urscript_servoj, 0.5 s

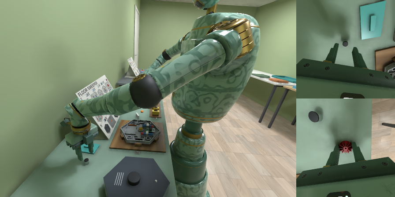R joints 50 66 -94 84 88 -54 -141, 348 -455 16, 1 0 -100, 0 -100 0, 36. L joints 62 28 -85 52 97 -79 18, 532 272 59, -1 0 -100, -50 -86 1, 40. Torso joints 453. Base. Camera 279 707 512, 1 -92 -38, -100 -3 6
servoj([0.8748, 1.1498, -1.6319, 1.4594, 1.5300, -0.9383, -2.4605]) # right
rq_move(172) # right
servoj([1.0890, 0.4876, -1.4841, 0.9077, 1.6875, -1.3796, 0.3199]) # left
rq_move(162) # left
set_torso([0.453])
set_base([0.000, 0.000, 0.0000])

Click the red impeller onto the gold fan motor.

servoj([0.9699, 1.2205, -1.6075, 1.7908, 1.4822, -1.1729, -2.0947]) # right
rq_move(196) # right
servoj([1.0890, 0.4861, -1.4835, 0.9041, 1.6882, -1.3795, 0.3174]) # left
set_base([0.000, 0.000, 0.0001])
